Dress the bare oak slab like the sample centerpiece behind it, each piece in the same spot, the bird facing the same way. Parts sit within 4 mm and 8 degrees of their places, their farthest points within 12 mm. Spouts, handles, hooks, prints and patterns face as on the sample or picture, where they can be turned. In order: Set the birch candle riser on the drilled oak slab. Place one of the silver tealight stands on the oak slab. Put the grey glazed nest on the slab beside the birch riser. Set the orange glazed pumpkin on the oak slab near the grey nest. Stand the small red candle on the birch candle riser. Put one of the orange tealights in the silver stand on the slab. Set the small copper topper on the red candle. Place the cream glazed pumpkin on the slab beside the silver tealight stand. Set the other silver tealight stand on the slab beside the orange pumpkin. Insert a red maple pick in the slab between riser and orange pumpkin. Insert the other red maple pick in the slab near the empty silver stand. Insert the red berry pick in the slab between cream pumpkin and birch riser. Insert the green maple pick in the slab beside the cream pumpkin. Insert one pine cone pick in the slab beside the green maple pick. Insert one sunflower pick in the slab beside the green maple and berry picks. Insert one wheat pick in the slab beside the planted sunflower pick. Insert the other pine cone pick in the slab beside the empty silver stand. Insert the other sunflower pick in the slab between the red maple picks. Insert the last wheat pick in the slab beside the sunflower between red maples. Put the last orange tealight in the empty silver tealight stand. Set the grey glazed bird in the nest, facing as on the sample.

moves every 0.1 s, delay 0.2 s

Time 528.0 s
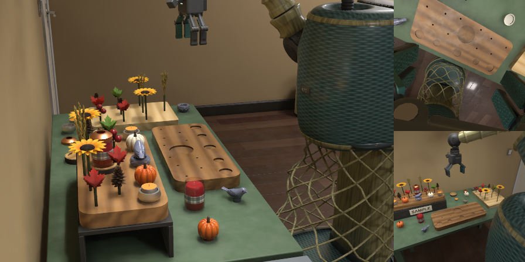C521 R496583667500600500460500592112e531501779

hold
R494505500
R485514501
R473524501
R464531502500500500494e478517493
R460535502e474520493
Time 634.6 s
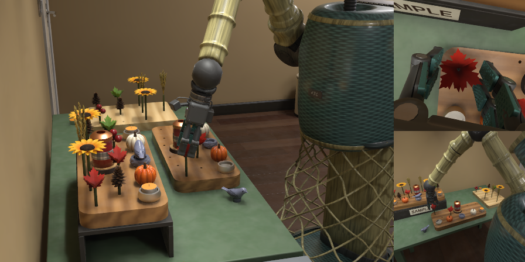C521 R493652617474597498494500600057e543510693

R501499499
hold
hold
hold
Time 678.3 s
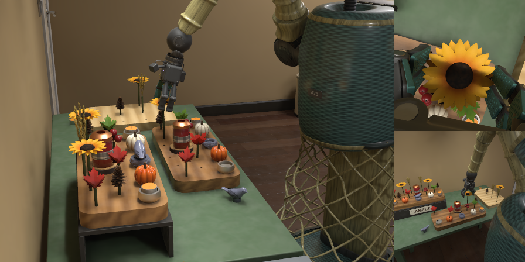C521 R471645697473596494477500597089e558494710

hold
hold
R501505499
R501510500
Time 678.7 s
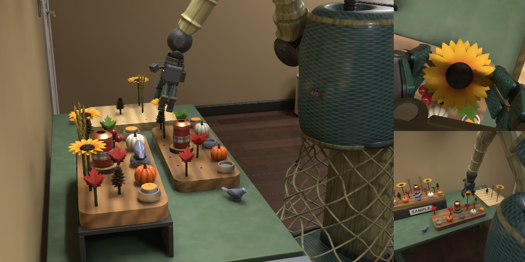C521 R471645697473596494477500597089e557494710

R500513500
R500511500
R500507500
R500503500500500500520
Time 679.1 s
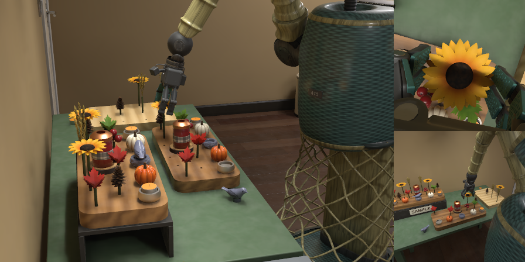C521 R471650697474596494477500597089e553495711

R500504499
hold
R500500500
R501496501
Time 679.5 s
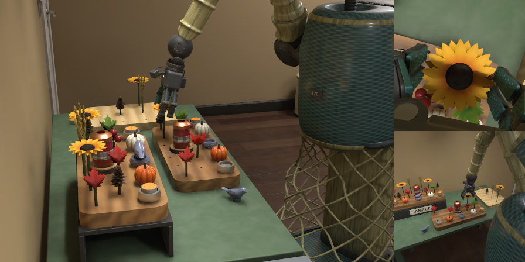C521 R471651697473596494477500597109e552496710

R501487500
R499478503500500500492
R495474517
R490477533500500499483
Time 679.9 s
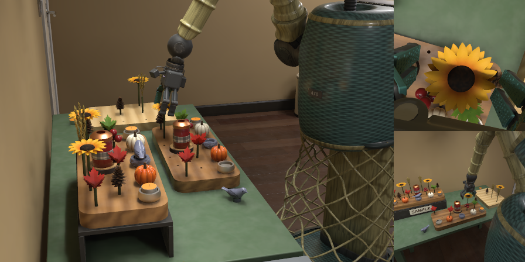C521 R471648697473596494477500597109e556494711

R486484544500500498500e497492526
R485488548501500498491e492494526
R486487548501500498500e492494527
R487486548501500498492e492494526
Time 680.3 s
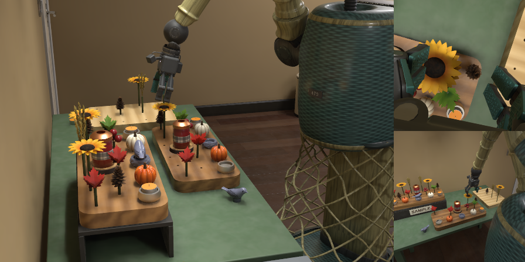C521 R466639713475597493477501597089e556490723

R486486548501500498500e494496525
R485485547502500498492e494496524
R486485547e495497523
R486484547501500499492e495497522
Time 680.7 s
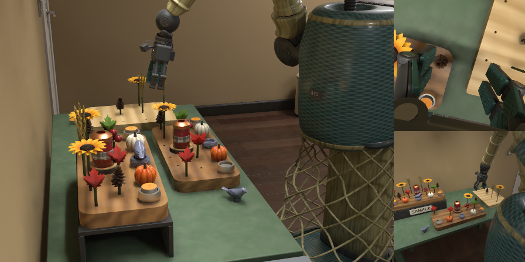C521 R460633734478597494476501597073e552487736

R486484547501500498500e494499522
R485485547501501498495
R485487547501501498500
R487491544
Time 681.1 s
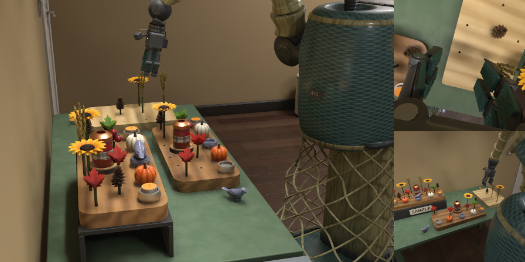C521 R453626755481598495476501597058e550486747

R490500532501500499500
R492508519
R496508507
hold
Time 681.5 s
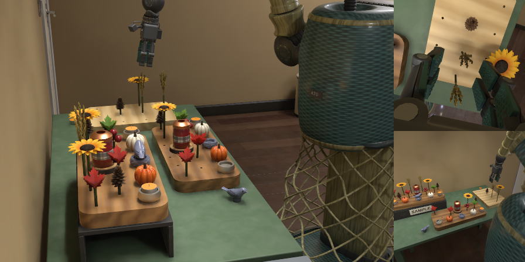C521 R448624771483598495477501597056e544488756

hold
hold
R498508499501500500500
R496516499
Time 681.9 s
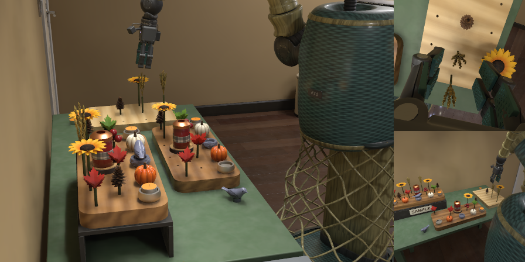C521 R447625772483598496477500597056e544488756

R496522499
R496524499
R497521499
R497516499
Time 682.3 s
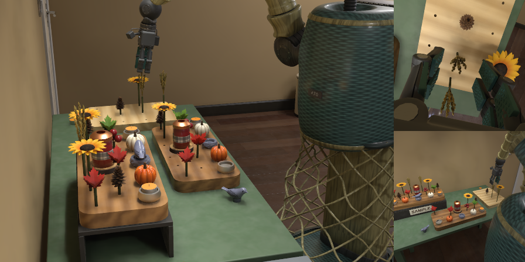C521 R446633772483599496477500597056e537491757

R499510500
R500505500
hold
hold
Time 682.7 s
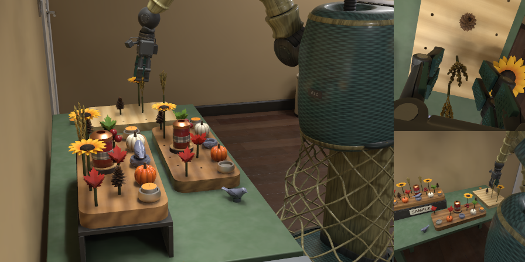C521 R444639772483598496477500597056e533493758

R500500499500500500460
R500500500500500500460
R501499500500500500460
R501499500500500500470
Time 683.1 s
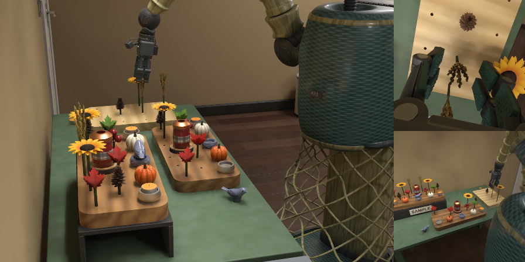C521 R444640772483598496477500597042e532493758

hold
hold
R500489499
R500478498e513493492
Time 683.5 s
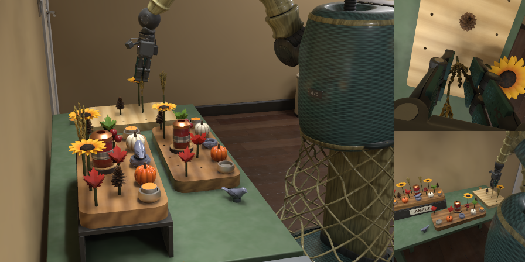C521 R444640772483598496477500597027e533493758

R497471494e515493487
R492471486e513495484
R482479473e503501477
R475488461e493506471
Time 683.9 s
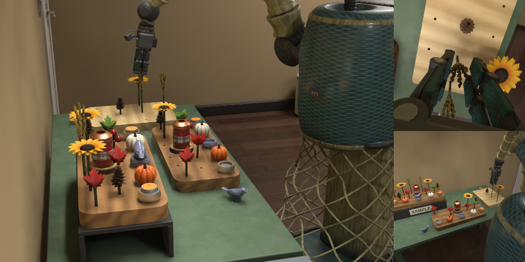C521 R443629769483598496477500597027e539490753

R472491454e490509469
R473491453e490510470
R478492452e493510470
R483493449e497509470
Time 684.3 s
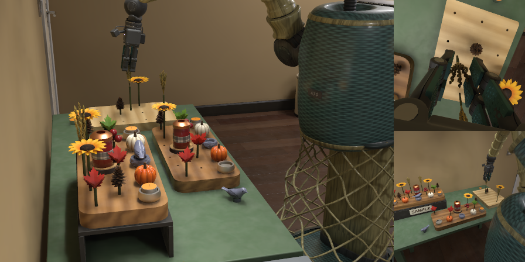C521 R431624750484599497477499597027e535494739

R489494447e501508469
R496495446e505507469
R502496446e508505469
R506498447e511505469
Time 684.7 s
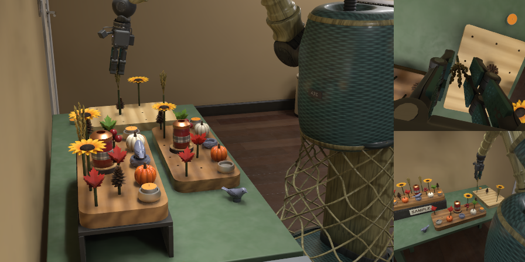C521 R426621727483599497477499597027e536498725

R510499447e514505470
R514500447e517505471
R518499449e520503472
R523499451e523502474
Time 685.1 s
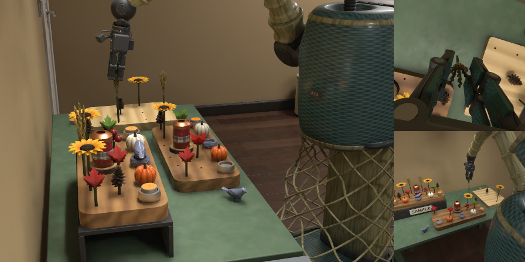C521 R430621704483599497477499597027e542500710

R530500456e527500477
R535500462e532498480
R543499472e536493488
R550500482e535485505
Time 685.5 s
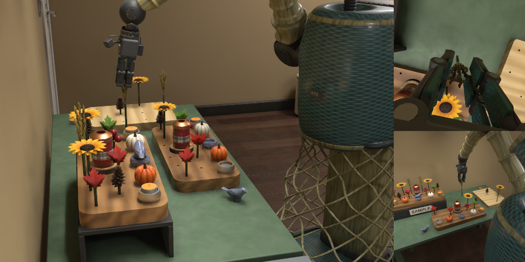C521 R443621684483598497477499597027e554501699

R552499492e535481515
R550500499e531481521
R538506500e519487517
R523510500e508495506
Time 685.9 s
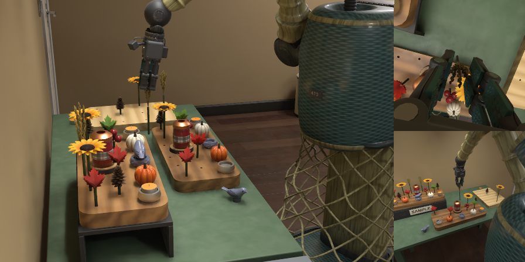C521 R465621679482598496477499597027e570494703

R509508500
R502503500
hold
hold
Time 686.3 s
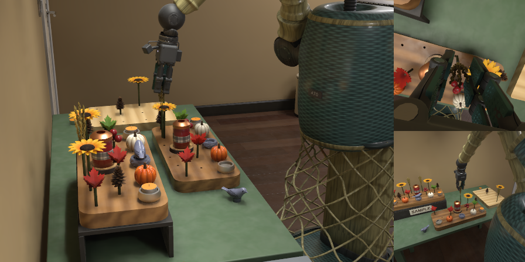C521 R471624679483599496477500597027e572493705

R501506499
R503512499
R503515499
R503513499
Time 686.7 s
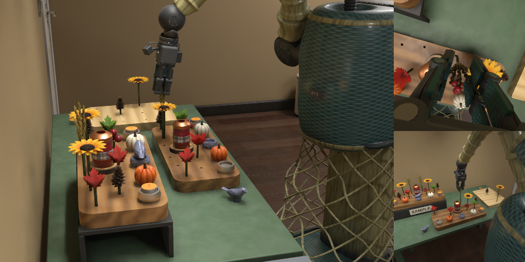C521 R472627679483599497477499597027e571493704

R501510499
R500507499
R500506500
R500504500
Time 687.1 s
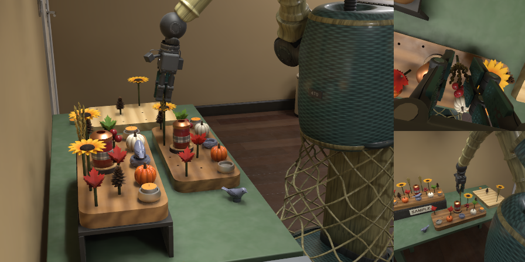C521 R472631679483599496477500597027e568494703

R500502500
hold
hold
hold
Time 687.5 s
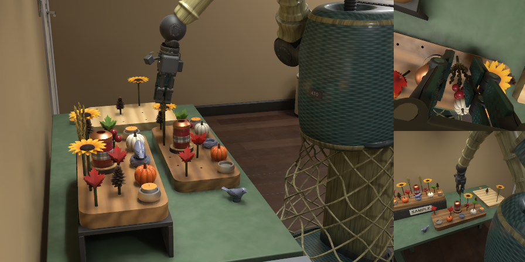C521 R472633679483599496477500597027e567495703

R501505500
R501510500
R500512500
R499511500
R500507500
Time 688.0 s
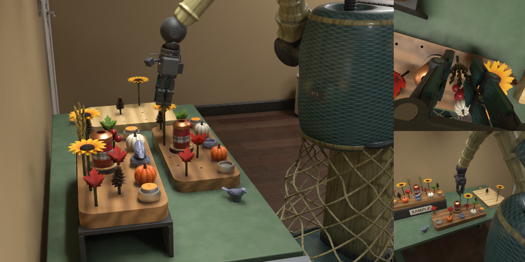C521 R472636679483599497477500597027e565496702

R501503500500500501521
R501502500
hold
hold
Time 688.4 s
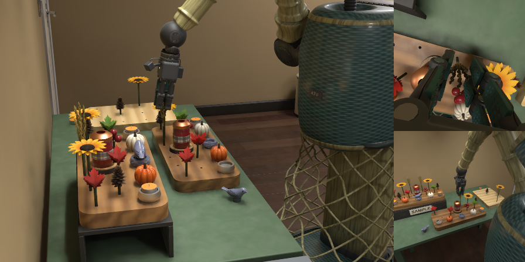C521 R472638679483598496477499597037e564496702

R500497500
R500487500
R500476500
R500463501
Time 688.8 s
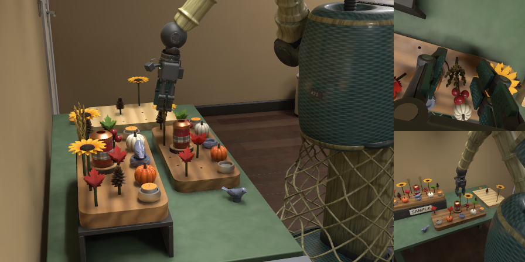C521 R472638679483598496477499597048e565495702

R498456505e524490511
R490468520500502499500e509492513
R481486535500504499500e490495516
R475500544500505499500e479496518
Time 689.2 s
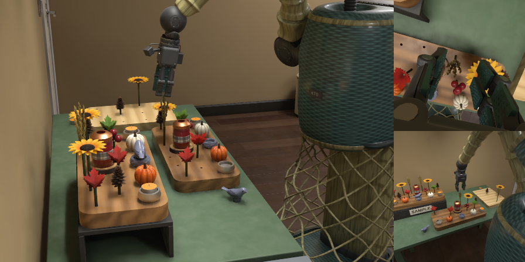C521 R471621681482598496477499597048e573491707

R475505546500505499504e475498517
R477506545500505500500
R477506545501505500500
R476507546501505500500
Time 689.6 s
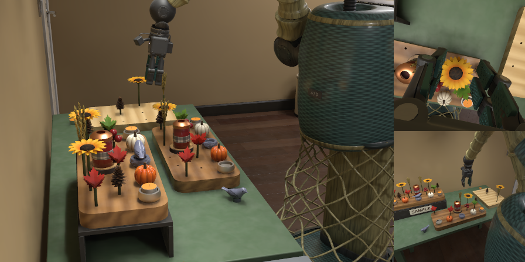C521 R461621700484599497484501599051e562490716

R476507545501505500506
R477508545501505500500
R477509544500505500500
R477511544500505500500
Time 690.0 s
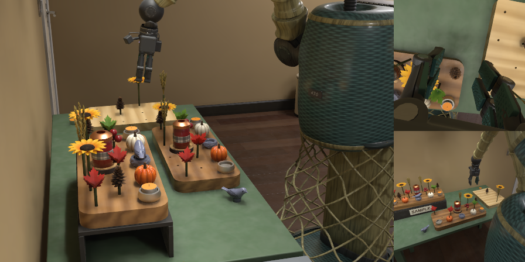C521 R450624720485599499492500600058e550491724

R477514544501505500500
R477516542501505500500e470511514
R478519541501505500500e469513514
R479523540501506500500e468514517
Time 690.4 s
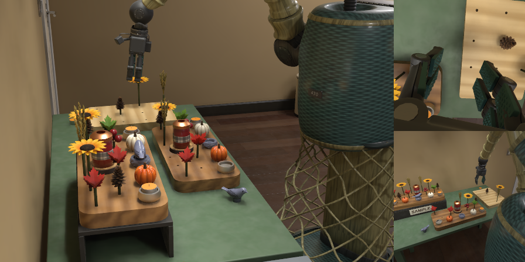C521 R440630739485599500499500600058e537494733

R480526539500505500500e467516518
R481527537500505500500e468517518
R482527534501505500500
R487524524
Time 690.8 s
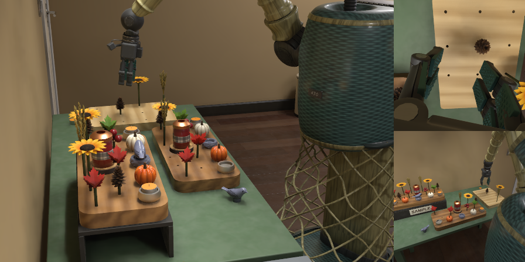C521 R430640757486599501507500600058e522501742

R493519512500501501500
R497510504500501501500
hold
hold
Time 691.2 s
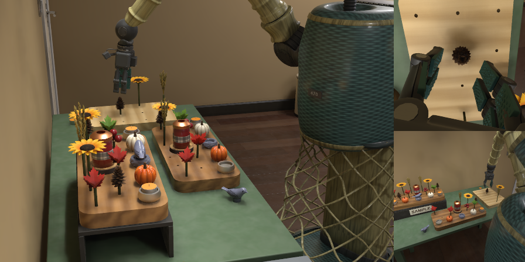C521 R425650766486599501511500599058e514507746

hold
hold
R499509500
R498519500
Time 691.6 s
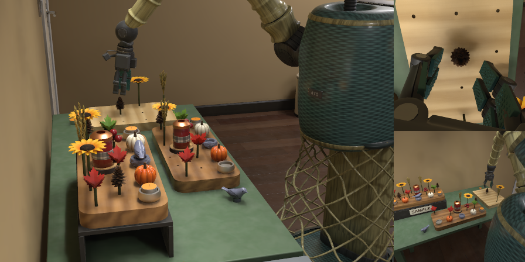C521 R425650766486599502511500599058e514507746

R497527501
R496529501
R497525501
R498520500
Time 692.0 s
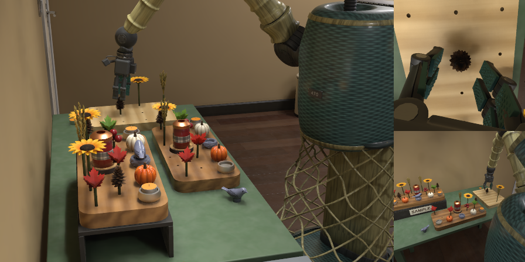C521 R424660766486599502511500599058e507512748

R499512500
R500506500
hold
hold
